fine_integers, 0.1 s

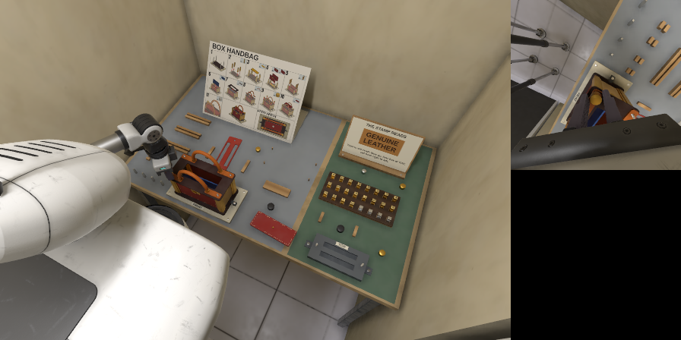R 497 234 144, 0 0 -100, 73 69 0, 25. Base. Camera 142 -304 1007, 47 27 -84, 44 -89 -4
49704,23363,14406,-12398,-28836,37,2529,0,0,0

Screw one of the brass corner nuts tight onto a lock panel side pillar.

49676,23352,14416,-15462,-27312,32,29,5,0,0
